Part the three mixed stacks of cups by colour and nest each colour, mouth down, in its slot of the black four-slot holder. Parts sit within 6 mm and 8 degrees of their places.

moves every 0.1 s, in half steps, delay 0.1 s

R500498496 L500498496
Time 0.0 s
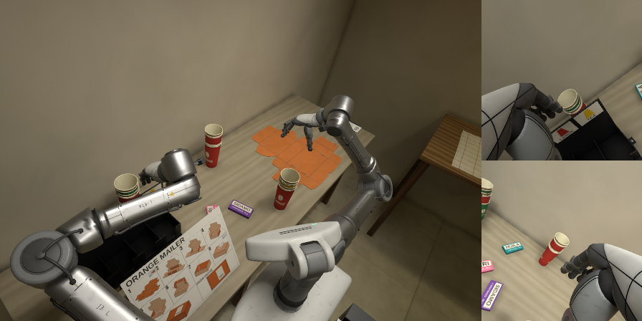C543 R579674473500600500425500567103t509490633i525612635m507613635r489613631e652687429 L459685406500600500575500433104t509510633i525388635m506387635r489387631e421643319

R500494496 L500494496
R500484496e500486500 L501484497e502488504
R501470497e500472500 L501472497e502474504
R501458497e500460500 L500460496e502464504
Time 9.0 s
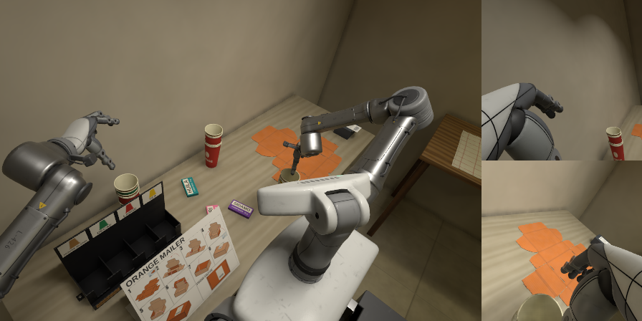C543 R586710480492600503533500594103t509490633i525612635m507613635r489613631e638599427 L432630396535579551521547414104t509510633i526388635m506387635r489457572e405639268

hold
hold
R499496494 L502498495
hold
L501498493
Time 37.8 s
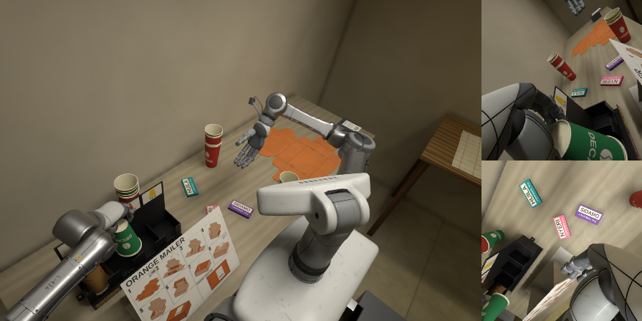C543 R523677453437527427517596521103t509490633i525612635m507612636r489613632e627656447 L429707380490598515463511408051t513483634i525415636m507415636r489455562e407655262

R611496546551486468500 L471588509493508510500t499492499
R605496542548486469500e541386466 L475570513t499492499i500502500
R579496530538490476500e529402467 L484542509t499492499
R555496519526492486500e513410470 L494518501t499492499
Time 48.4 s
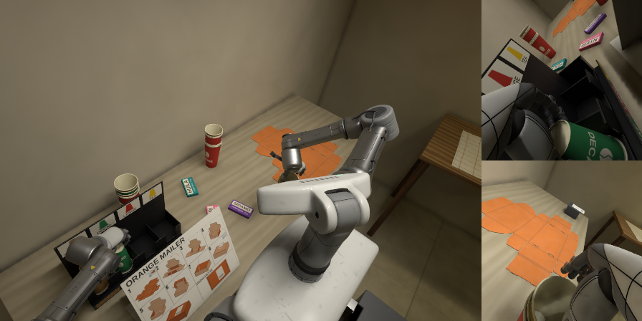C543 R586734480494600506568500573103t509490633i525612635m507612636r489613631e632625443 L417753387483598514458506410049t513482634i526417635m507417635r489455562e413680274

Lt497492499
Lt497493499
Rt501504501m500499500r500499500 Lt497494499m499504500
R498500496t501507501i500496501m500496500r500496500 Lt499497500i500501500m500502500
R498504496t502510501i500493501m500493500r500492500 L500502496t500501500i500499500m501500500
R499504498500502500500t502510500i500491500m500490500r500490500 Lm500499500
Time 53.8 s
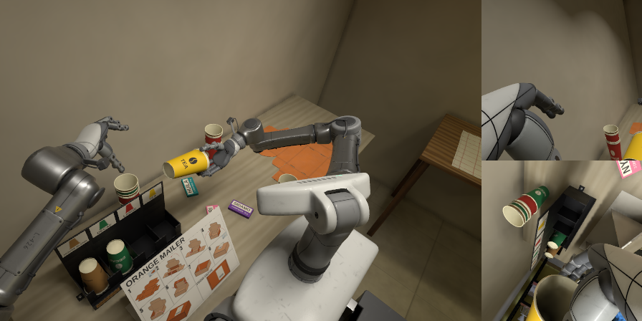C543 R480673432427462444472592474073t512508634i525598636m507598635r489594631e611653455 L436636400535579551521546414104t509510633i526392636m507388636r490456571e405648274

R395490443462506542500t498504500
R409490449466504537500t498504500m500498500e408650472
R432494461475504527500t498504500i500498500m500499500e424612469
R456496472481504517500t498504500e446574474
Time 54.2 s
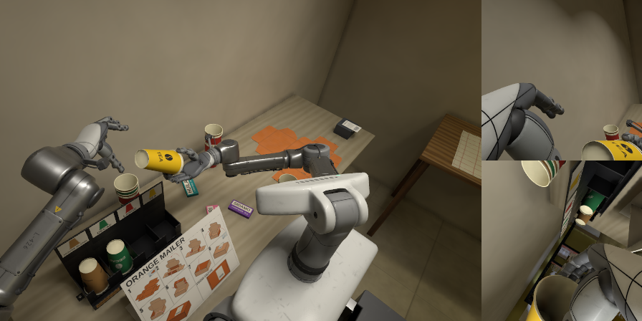C543 R461669424440433457449574455073t512508634i525597636m507597635r489594631e593682451 L436636400535579551521546414104t509510633i526392636m507388636r490456571e405648274

R479500483491502509500t498504500e470542483
R494500492t498504499e485520491
Rt498503499e493504499
R502500499500502500500t498503500i500499500
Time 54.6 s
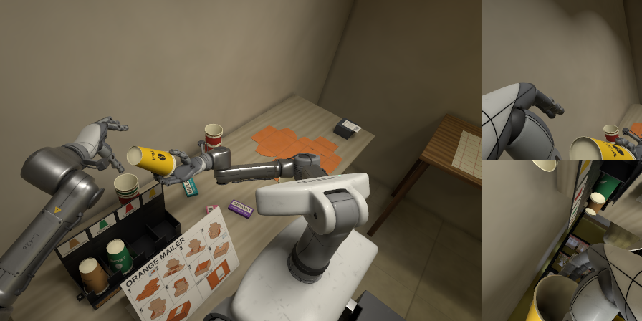C543 R458669422442429461446570453073t512508633i525597636m507598635r489594631e590687449 L436636400535579551521546414104t509510633i526392636m507388636r490456571e405648274

Rt498502500
Rt499502500i499500500
Rt499501500 Lt500497501i500497499m500501500
Rt499501500m500500501 L510506498502496499500t501494501i500500499m500504500
Rt499501500 L517516499502490499500t501491500i500503499m500507499
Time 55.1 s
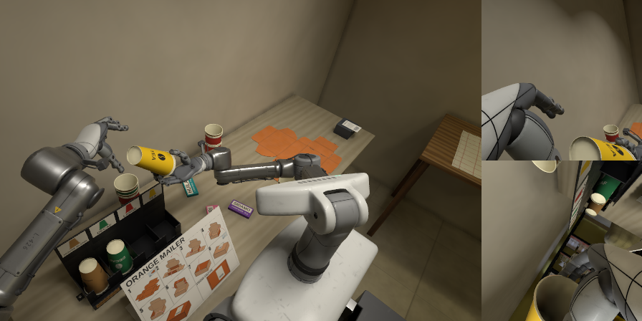C543 R458669422442429461446570453074t512507634i525598636m507598635r489594631e590687449 L436636400535579551521546414103t509510633i526392636m507388636r490456571e405648274

Rt499502500 L528528503502488499500t502490500i500506499m500510500
Rt499503500i500499500m500499499 L532536507502486499500t502490500i500506499m500510500
Rt499504500 L533538514502490499500t502490500i500506499m500511500
Rt499504500i500498500m500498500 L529532520t502490500i500508500m500510500
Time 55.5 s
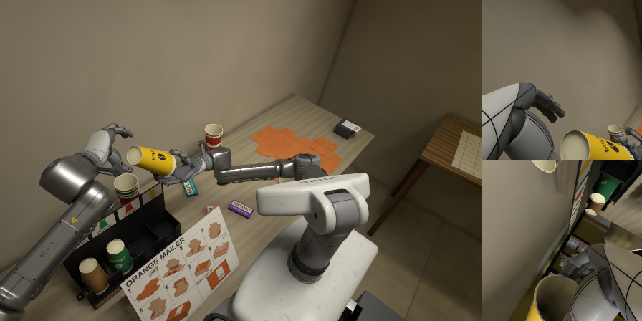C543 R458669422442429461446570453074t511507634i525598635m507598635r489594631e590687449 L441642401531578555529547417079t511495634i525400636m507401635r490456571e406657278

R501498497t499503500i500499500 L522526519t502490500i500509500m500510500
Rt499502500m500499500 L517520512500500500500t502490500i500510500m500510500
Rt499502500 L509510505t501497500i500510500m500505500
Rt499502500 Lt500501500i500499500m500501500
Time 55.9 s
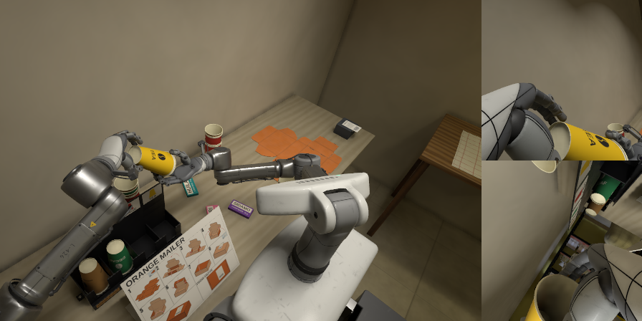C543 R458669423442429461446570453074t512507634i525598635m507598635r489594631e590687449 L445647405531577555530548417058t513485634i525410636m507411635r490456571e407661281

Rt499502500 Lt500496500i500498500m500502500r500500498
Rt499501500 Lt500494500r500500497
Rt499501500i501500500 Lt500492499i500503499m500505499r500500497
Lt500493500i500503500m500506499r500500497
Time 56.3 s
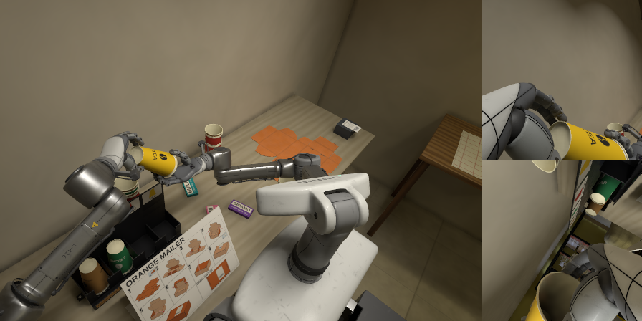C543 R458669422442429461446570453075t511507634i525598635m507598635r489594631e590687449 L445648405531577555530548417056t513484634i525413635m507411636r490456568e407662282

Rt499503500i500499500 Lt500494499i500503500m500507499r500500497
Rt499504500 Lt500494499r500500497
Rt499504500i499498500m500498500 Lt500493499i500502500m500507499r500500497
Rt499504500 Lt500493500r500499497
Rt499504500 Lt500493500
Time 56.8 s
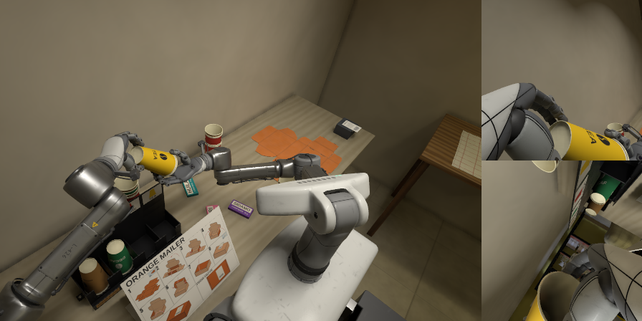C543 R458669422442429461446570453075t511507634i525598635m507598635r489593631e590687449 L445648405531577555530548417053t513483634i525415635m507413636r490455563e407662282

Rt500501500i500499500m500499500 Lt500493499r500499499
R501496497t500499500i500501500m500501500 Lt500493499r499499499
Rr500501500 Lt500493499
Rt500499500i500501500m500501500r500502500 Lt500493499
Rt500499500i500501500m500501500 L502498495t500493499
R501498497t500497500i500503500m500503500r500503500 L499496494t500494500
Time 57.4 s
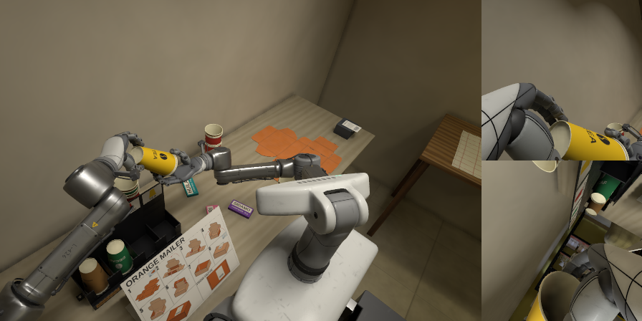C543 R458669422442429461446570453079t511505634i525600635m507600635r489595631e590687449 L445648405531577555530548417052t513483634i525415635m507413636r489454562e407662282

R504500498t499493500i500506500m500506500r500507500 Lt499494500
R507504501t498491500i500508500m500508500r500512500 Lt499494500
R512510508503500497500t498490500i500506501m500510500r500511500 Lt499493499
R516512517507498492500t499492499i500506500r500509500 L501496497t499493499
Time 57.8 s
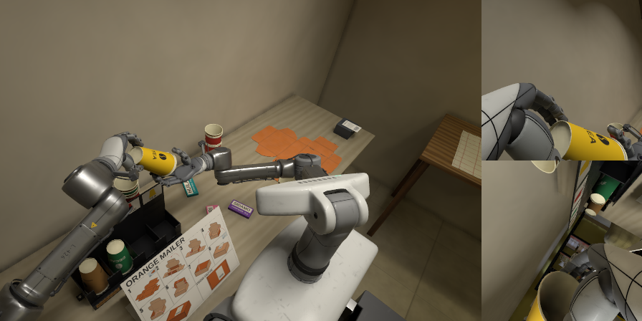C543 R459670423441429461446570454098t509494634i525609635m507609635r489607631e591687449 L444647404531577555530548417052t513483634i525415635m507414636r489454562e407662281

R520506524518498481500r500506500 L499492494t500492499i500503500m500506499
R520496530529498471500 L495488489t499492499
R518486534538498463500t500499500 L494492487499502503500t499493499
R515478537542498457500 L497502488496506506500t499492499i500502500
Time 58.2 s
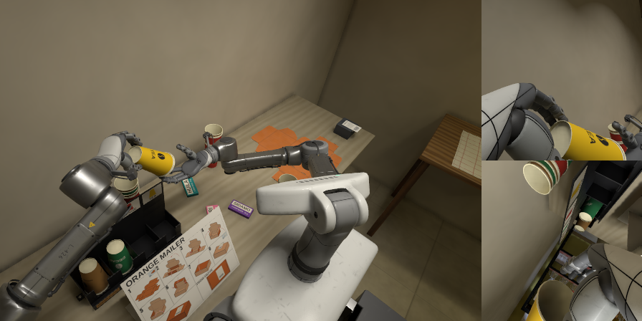C543 R462672428432445451458583464103t509490633i525611635m507613635r489613632e595674454 L444646404531577555530547417051t513482634i526416636m507414636r489454562e407660280

R514474540545498453500e485318529 L505530496491512515500t499492499
R514474540546496452500 L517562508487518524500t499493499
R512472541548496452500 L531590519483524530500t499493499
R509472540547498450500 L538606526480528533500t499493499
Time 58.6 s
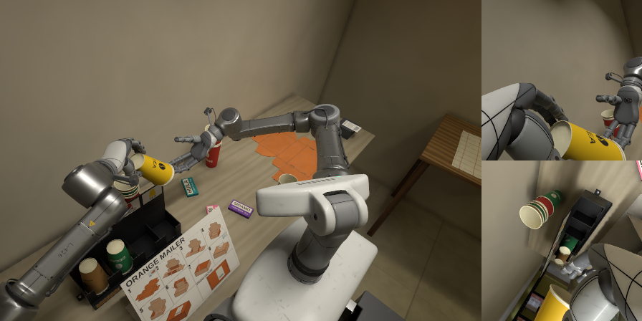C543 R465668437422493438494600497103t509490633i525611635m507613635r489613631e593632459 L446658405524586545511543410050t513482634i526416636m507415636r489454562e407658282

R508474536547498450500 L542614529478528534500t499493499e505500555
R506474532547496450500 L542614529479528536500t499493499
R505474531547496450500 L541616527479528536500t499493499
R504474529547496450500 L543618527478528534500t499493499
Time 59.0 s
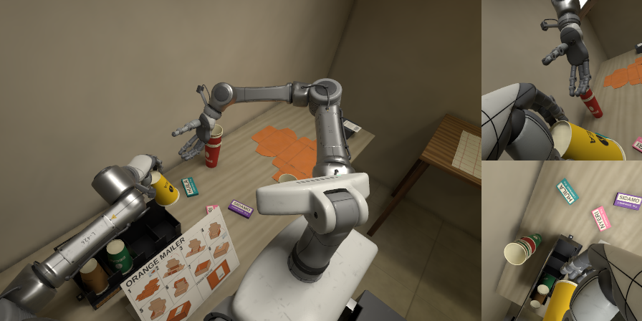C543 R467666446428540443528592528103t509490633i525611635m507613635r489613631e583611456 L454683411508596527483528406050t513481634i526416636m507415636r489454562e409660294

R502476528548496452500 L539616528480528533500t499493499
R501478526548496452500e405430466 L535612528484526532500t499493499
R501480522543496454500e408438463 L521610526485520525500t499494499
R499482516538496458500 L505606526490514518500t499494499
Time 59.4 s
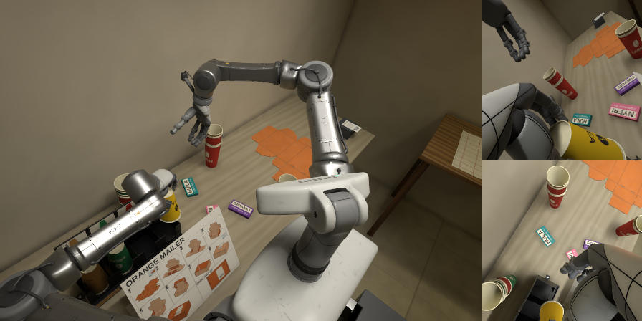C543 R469662454449577461554564554103t509490633i525611635m507613635r489613631e567596450 L460708417490598514461509408050t513481634i526416636m507415636r489454562e413664308

R498488510528498470500 L489594525496508511500t499494499
R497492503520498480500 L481580522t499494499
L481556515t499493499
R499498494503498497500 L486534508t498493499
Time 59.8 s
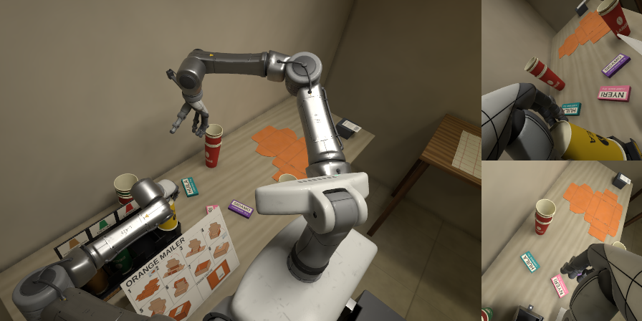C543 R470661457462588472562546563103t509490633i525611635m507613635r489613631e559591446 L457725422486598512458505410050t513481634i526416636m507415636r489454562e418672312

L495516502t498494499
Lt498494499
Lt498494499
R500500496 L498496496500500500500t498493499
Lt498493499
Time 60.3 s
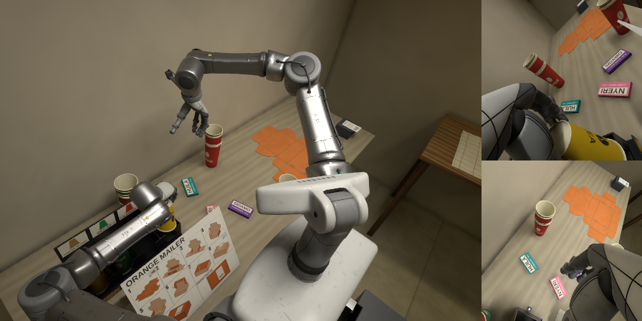C543 R470661457463589472562546563103t509490633i525611635m507613635r489613631e558591446 L456728422486598513458506410050t513481634i526416636m507415635r489454562e418674312

L501498497t498494499
Lt498494499
L496500502t498494499
L488504508501500497500t498494499
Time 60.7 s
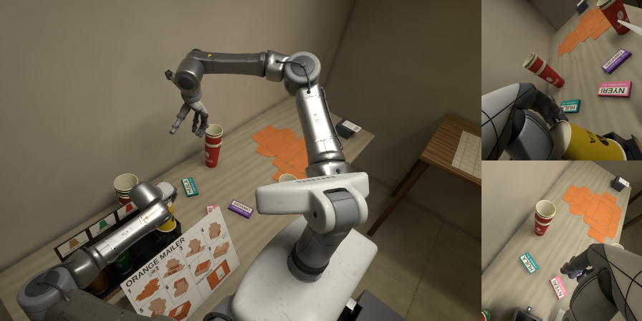C543 R470662457463589472562546563103t509490633i525611635m507613635r489613631e558591446 L456728422486598513458505410050t513481634i526416636m507415635r489454562e418673312

L482512515503500497500t498494499
L479522516503500497500t498493499
L483540512t498493499
L491558504t498494499
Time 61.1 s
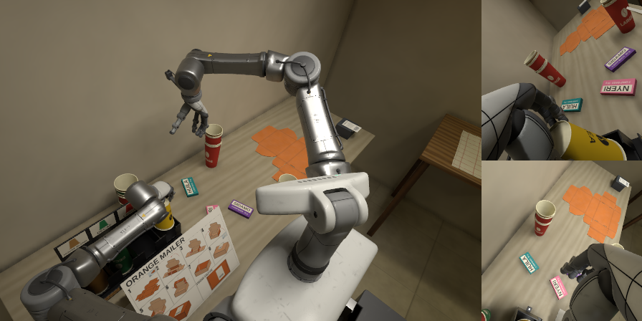C543 R470662457463589472562546563103t509490633i525611635m507613635r489613631e558591446 L452733426488598513458507410050t513481634i526416636m507415635r489454562e419675314

L499570498t498494499
L501574497t498494499e520538504
L501564497t498494499
L501546497t498494499
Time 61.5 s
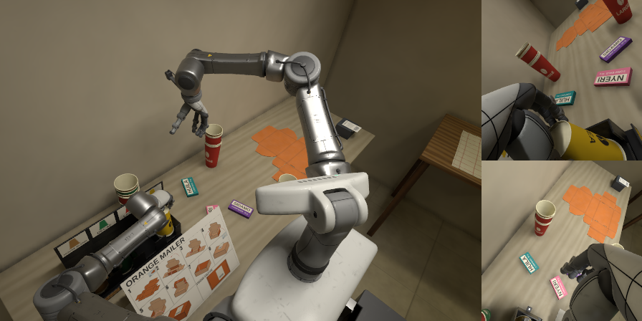C543 R470662457463589472562546563103t509490633i525611635m507613635r489613631e558591446 L452748427488598514458507410050t513482634i526416636m507415635r489454562e423683314

L500530496t498494499
L502516495t498494499
L501506497t498494499
Lt497494499
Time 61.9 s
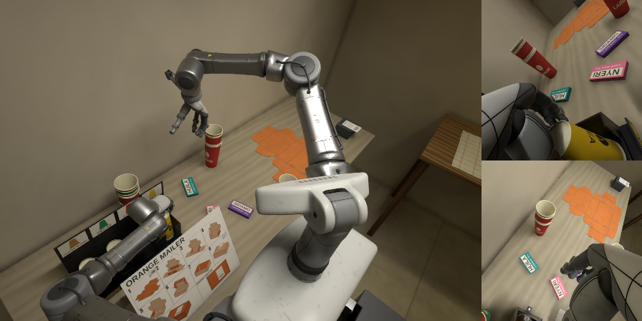C543 R470661457463589472562546563103t509490633i525611635m507613635r489613631e558591446 L452752426488598514458507410050t513482634i526417636m507415635r489454562e425686314

Lt497493499
R501498497 Lt497493499
Lt498494500
R511502499 L501500497t499498500i500501500m500502500
R522508501502500499500 L501502497t500501500i500499500m500499500
R547518507500498500500
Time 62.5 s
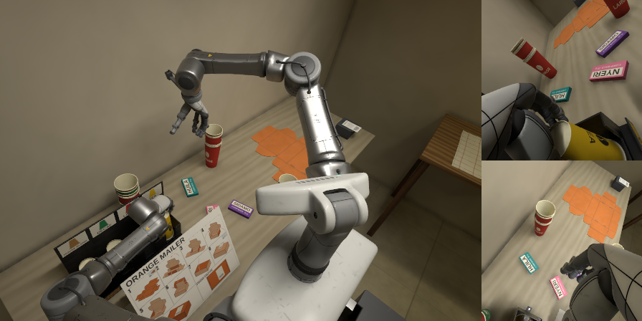C543 R471662457463589472562546563103t509490633i525611635m507613635r489613631e560591446 L452752426488598514458507410050t513482634i526417636m507415635r489454562e425686314

R571526516 Li500499500m500499500
R596536522496496500500 L504494498t500501500i500498500m500499500
R611544526494494501500e594520519 L504492498t500502500i500497500m500498500
R617548526494494501500 L501482497t499506500i500493500m500494500r500501502
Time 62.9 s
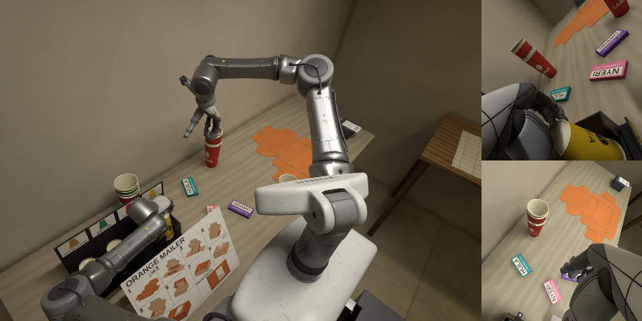C543 R487669461463588470560547564103t509490633i525611635m507613635r489613631e577594450 L452752427488598514458507410054t513484634i526414636m507413635r489454562e425686314

R617548526496494502500 L500468496t499508500i500491500m500492500r500501505
R616548524497494499500 L502450495t498509500i500491500m500491500r500501506
R616546522499496498500 L506434493r501501506
R614546523503496497500 L508420490r501501504
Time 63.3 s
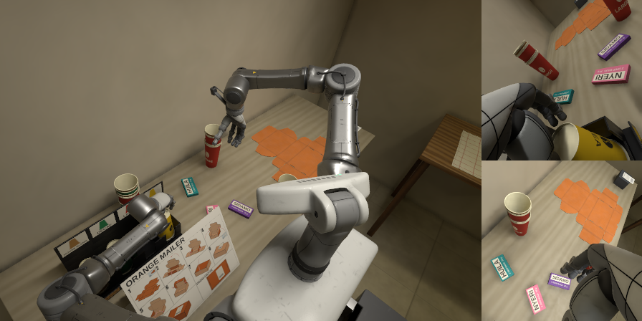C543 R511679466464587466557549565103t509490633i525611635m507613635r489613631e601601450 L452745426488598514458507410073t511493634i526404636m507404635r489456567e422681313

R613546521505498496500 L516408486500498500500
R612546519507498492500e575520481 L519394483500496500500t500501500r500500501
R611546517511500491500e567516478 L522384481502494499500r500500501
R609544516517502488500 L513378476505490496500
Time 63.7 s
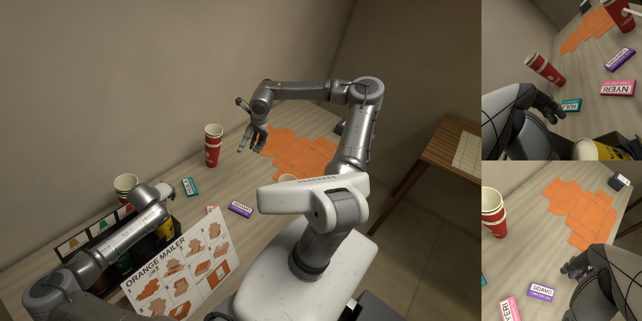C543 R535690471467589469558545568103t509490633i525611635m507613635r489613631e619606445 L455725424487598514460508409077t511496634i526403636m507402635r489457571e417672312

R607544517519502485500 L506378475507484490500e477450484
R606544515521502484500 L496378471511474486500e479462474
R605544514523504483500 L489378470517466484500
R604544512525506482500 L480380465520464480500
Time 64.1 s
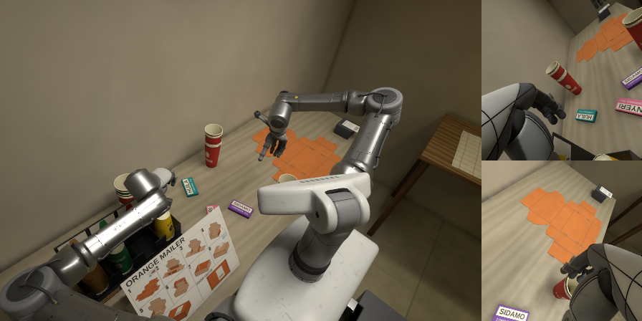C543 R558700476476595482562530572103t509490633i525611635m507613635r489613631e632610439 L456700419492598519474517405077t511496634i526403636m507402635r490457571e413664306

R602546513526506479500 L476382462521466479500
R592552513524504480500 L469382461520472477500
R577560511521502484500 L464382459520478476500
R553564506517502488500 L456382456519484474500
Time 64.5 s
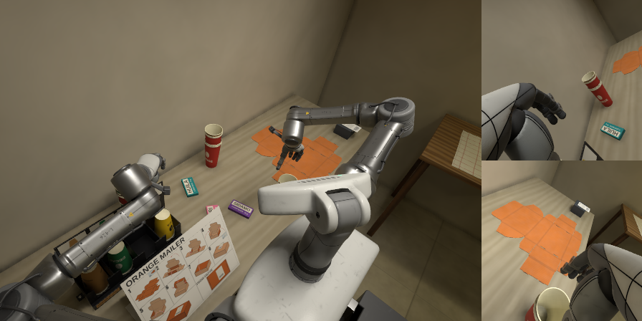C543 R579711479488599499567509574103t509490633i525611635m507613635r489613631e638613436 L451675412501595533500533405077t511496634i526403636m507402635r490457571e409661295

R532562503511502491500 L450382453520492471500e482460427
R515548500e465510529 L444382451519498469500e482450422
R505532498503500497500 L439382449516502468500
R502516495 L444390451513504470500
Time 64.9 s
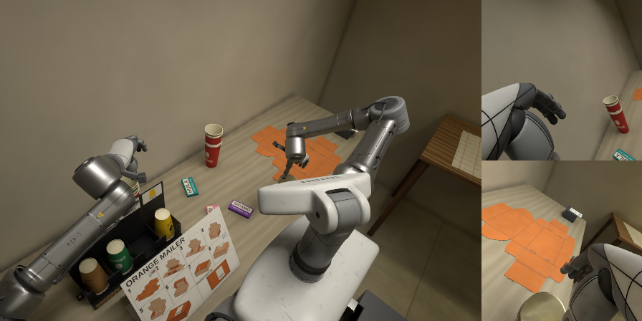C543 R586722481493600505568501573103t509490633i525611635m507613635r489613631e633614439 L442653405516588544512542410077t511496634i526403636m507402635r490457571e406654283

R500504496 L453404455512504473500
L467430467508500479500
L479454479505498487500
L491476491504500494500
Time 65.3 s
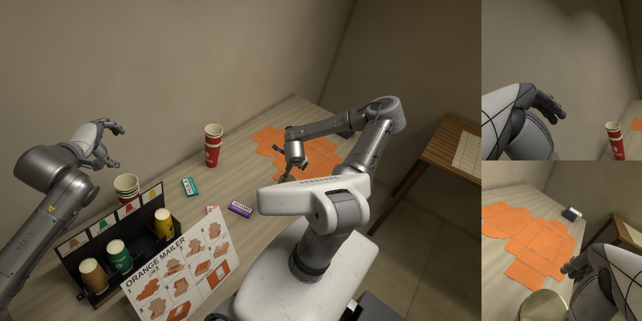C543 R586724480494600506568500573103t509490633i525611635m507613635r489613631e632615441 L433633397533580550519546413077t511496634i526403636m507402635r490457571e405645272

hold
hold
L500500496
hold
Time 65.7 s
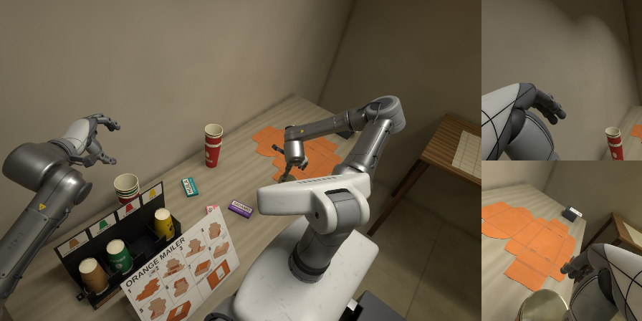C543 R586725480494600505568500574103t509490633i525611635m507613635r489613631e632615441 L432630396536578551520547414077t511496634i526403636m507402635r490457571e405644271

hold
L499498494
hold
L499500494
hold
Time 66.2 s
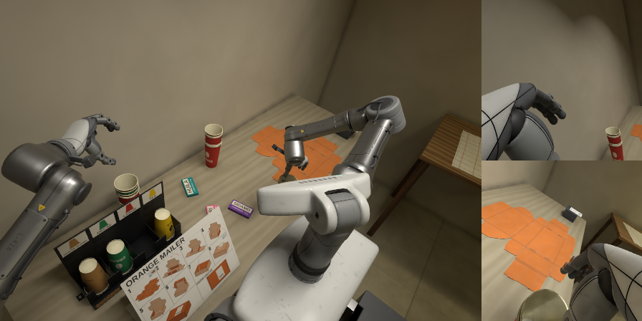C543 R586725480494600505568500574103t509490633i525611635m507613635r489613631e632615441 L432630396536578551520547414077t511496634i526403636m507402635r490457571e405644270

hold
R499510498
R499522498503500501500
R500534500
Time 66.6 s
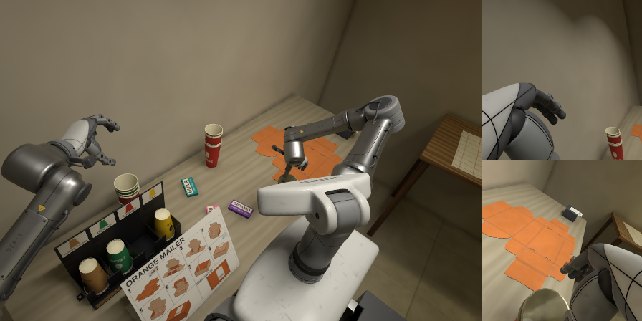C543 R586727480494600506568500574103t509490633i525611635m507613635r489613631e630615442 L432630396535578551520547414077t511496634i526403636m507402635r490457571e405644270

R502542499e467520524
R501542497e469522523
R500536496e474520521
R501524497
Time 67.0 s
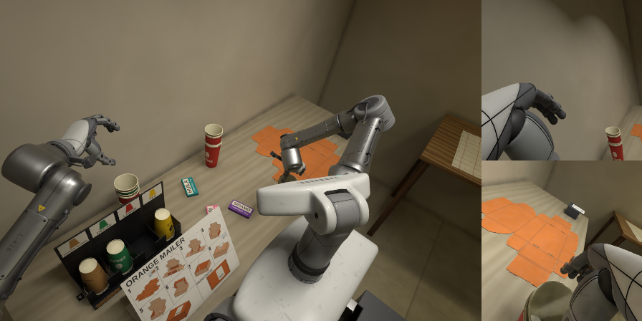C543 R586736481494600506568500573103t509490633i525611635m507613635r489613631e625619446 L432630396536578551520547414077t511496634i526403636m507402635r490457571e405644270

R501518497
hold
hold
hold
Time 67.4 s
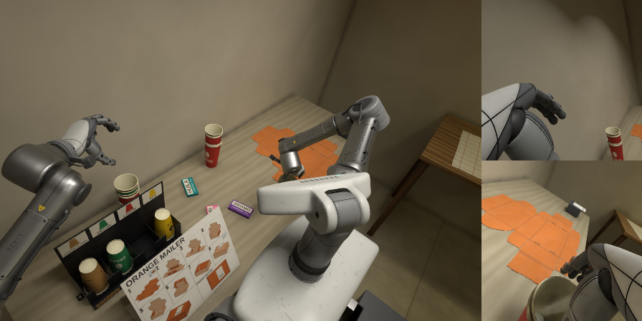C543 R586738481494600506568500573103t509490633i525611635m507613635r489613631e623620448 L432630396536578551520547414077t511496634i526403636m507402635r490457571e405644270

hold
R500502496t501504501i499500500m500498500r500499500
R499504494t501507501i500496500m500494500r500495500
R500504496t502510500i500493500m500491500r500492500
Rt502510500i500491500m500490500r500490500
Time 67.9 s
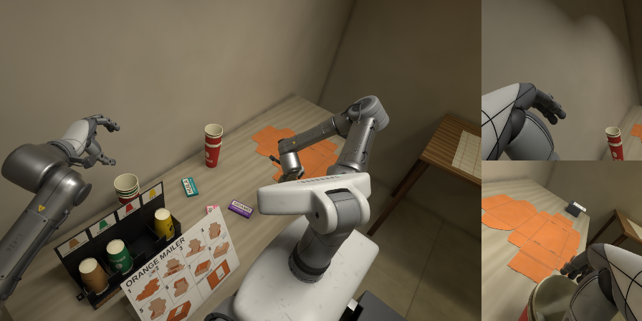C543 R585740480493600506568500574092t510498634i525606636m507607635r489608631e622621448 L432630396535578551520547414077t511496634i526403636m507402635r490457571e405644270

Rt501503500i500496500m500495500r500491500
Ri500499500m500499500r500496500
Rt500506500i500499500r500497500
Rt501510500i500497500m500499500
Rt500508500m500498500
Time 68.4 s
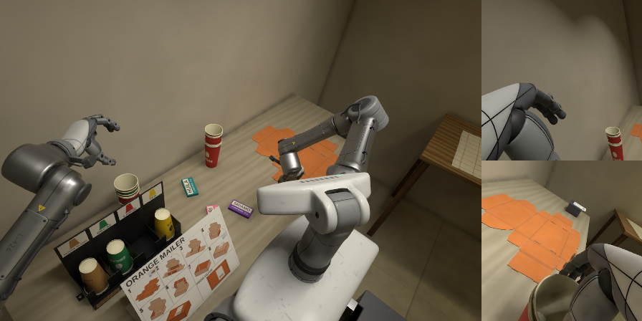C543 R586740481493600506568500573083t511503634i525602635m507603635r489599631e622621448 L432630396536578551520547414077t511496634i526403636m507402635r490457571e405644270

Rt500507500i500494500m500495500
Rt500507501i500494501
Rt500507501
Rt500507501i499496501
R500494496t500507500m500498500
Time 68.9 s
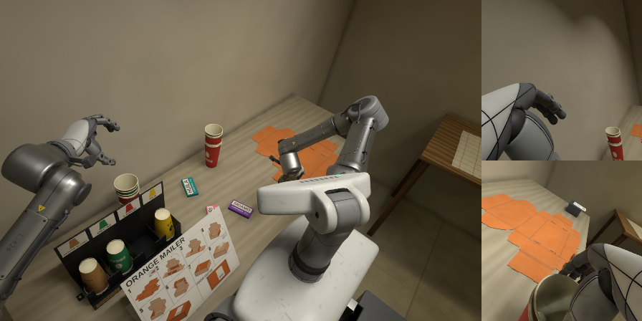C543 R586740481493600506568500573080t511504634i525600636m507601635r489599631e622621448 L432630396536578551520547414077t511496634i526403636m507402635r490457571e405644270

R500486496t500507500
R501474497t500507500
R499454498t499506500
R500440496t499506500m500497500
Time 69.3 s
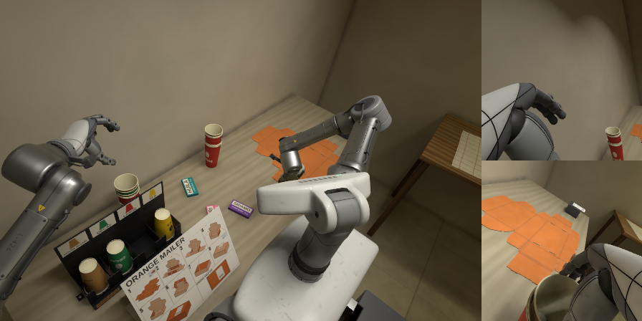C543 R586735481494600506568500573079t511505634i525600636m507601635r489598631e626619446 L432630396536578551520547414077t511496634i526403636m507402635r490457571e405644270

R500444496t499506500i500495500m500496500
R500460496t499506500
R499478498t499507500
Rt499507500
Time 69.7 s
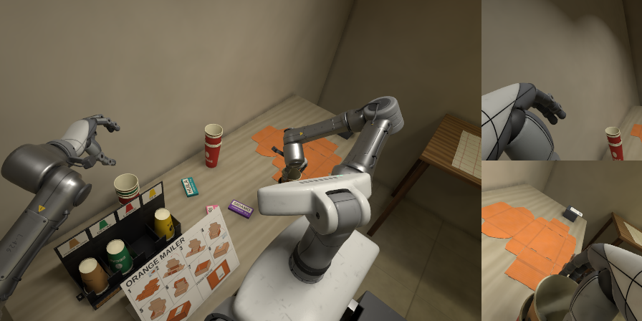C543 R586726480493600507568500573077t511505634i525599636m507599635r489598631e631616441 L432630396536578551520547414077t511496634i526403636m507402635r490457571e405644270

Rt499506500i500498500m500498500
Rt499504500i500499500m500499500
R501494497t498504500i500498500m500498500 Lt500502500i500498500m500498500
R501482497t498506500i500496500 L505502498t499505500i500494500m500495500
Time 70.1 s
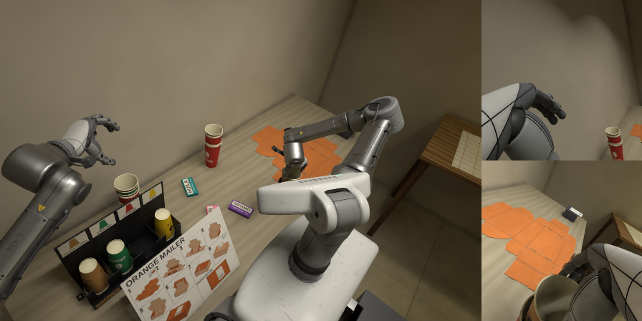C543 R586726480494600506568500573077t511506634i525599635m507599635r489598631e632616441 L432630396536578551520547414078t511496634i526402636m507402635r490457571e405644270

R500468496t498506500 L508508503t499508500i500491500m500492500
R500442496t498508500i500495501m500496500 L512512508t498510500i499492500m499490500
R499418498498502501500t498508500 L515512509t499509499i500491499m499490500
R493400494496502502500t498508500 L514512507500498500500m500494500
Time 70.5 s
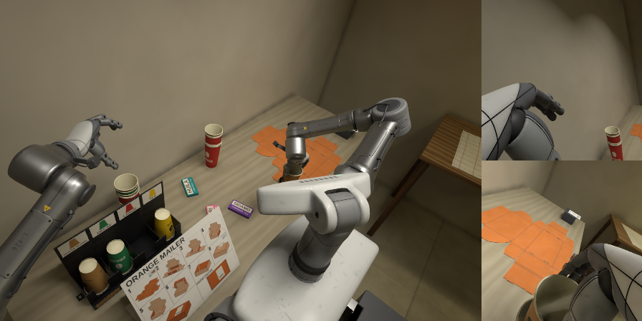C543 R586717480493600506568500573076t511506634i525598636m507598635r489598631e635614438 L433632398536578551520547414099t509507634i526392636m507391636r490457571e405645271

R484394490494500505500t498508500 L511510504
R463406482484500514500t498507500 L504506500
R442426474475502522500t498507500
R418450465466502531500t498507500r500499500 L499500498
